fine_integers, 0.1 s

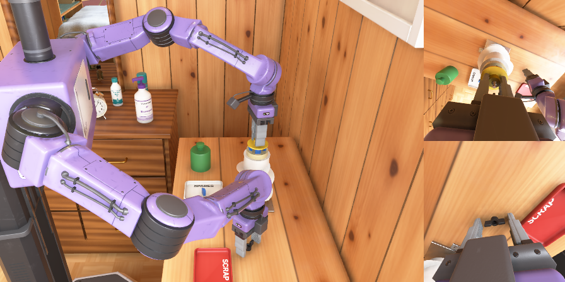R 521 -200 17, 0 0 -100, -81 -58 0, 58. L 595 -3 236, 0 0 -100, 0 -100 0, 25. Camera 285 -879 795, 16 84 -52, 98 -19 0
52068,-19957,1740,27919,-14374,29,5785,59489,-274,23601,31373,76,-67,2451

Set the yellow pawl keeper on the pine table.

52219,-19491,6320,27856,-14497,25,5785,59388,52,27183,31351,-63,61,135
